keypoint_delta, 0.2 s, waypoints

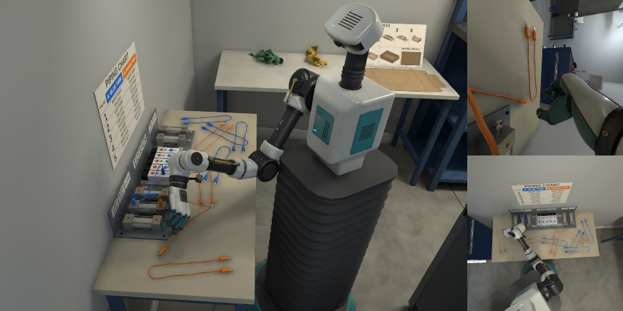R -199 915 778, -55 73 -40, 60 1 -80, 15, tips 15 26 124, 16 67 125, 7 43 74, -10 40 66, -21 39 59. Base. Camera 1864, 1 61 79, 100 -2 0

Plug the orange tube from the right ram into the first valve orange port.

R497537496503495483500494492t500500500i500500500m500500500l500500500 B500500500
